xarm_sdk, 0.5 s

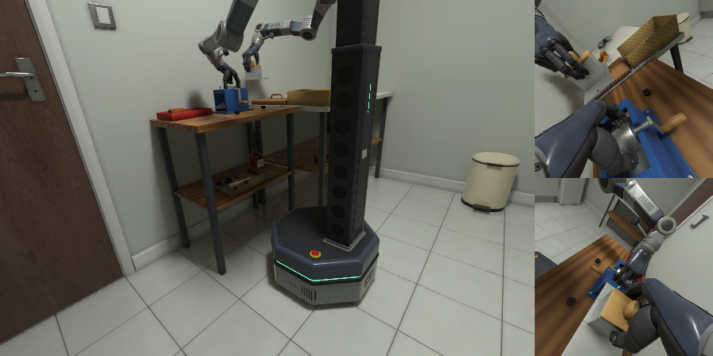R 590 -187 1017, 0 0 -100, 0 100 0, 50, tips 15 12 124, 23 77 126, 6 78 126, -10 43 56, -22 42 50. L 575 -1 920, 0 0 -100, 0 100 0, 55, tips 15 -12 124, 24 -82 125, 6 -81 125, -10 -40 64, -22 -39 57. Base. Camera -515 916 950, 64 -67 -37, -74 -67 -6
right.set_servo_cartesian([589.6, -186.7, 1017.3, -179.9, -0.1, -179.8])
right.set_gripper_position(444)
right.move_thumb(14.9, 12.3, 124.2)
right.move_index(23.3, 77.4, 125.7)
right.move_middle(5.9, 77.5, 125.7)
right.move_ring(-10.0, 43.1, 55.5)
right.move_little(-22.0, 41.9, 50.5)
left.set_servo_cartesian([574.9, -1.5, 919.8, -179.9, -0.1, -179.7])
left.set_gripper_position(483)
left.move_thumb(14.6, -11.6, 124.5)
left.move_index(24.2, -81.5, 125.3)
left.move_middle(6.3, -80.9, 125.2)
left.move_ring(-9.8, -40.3, 64.5)
left.move_little(-21.9, -39.4, 57.0)
base.move(0.0, 0.0, 0.0)

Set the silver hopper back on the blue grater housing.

right.set_servo_cartesian([589.3, -186.6, 1018.9, -179.8, -0.1, -179.8])
right.set_gripper_position(316)
right.move_thumb(16.5, 42.4, 118.2)
right.move_index(22.2, 62.6, 123.3)
right.move_middle(5.6, 62.3, 121.6)
right.move_ring(-10.1, 43.4, 55.4)
right.move_little(-21.3, 41.1, 50.9)
left.set_servo_cartesian([572.5, 3.3, 959.7, -179.9, -0.2, -178.2])
left.set_gripper_position(442)
left.move_thumb(15.6, -16.3, 124.5)
left.move_index(24.0, -79.4, 125.3)
left.move_middle(6.3, -78.9, 125.2)
left.move_ring(-9.8, -40.1, 66.2)
left.move_little(-20.8, -39.3, 59.5)
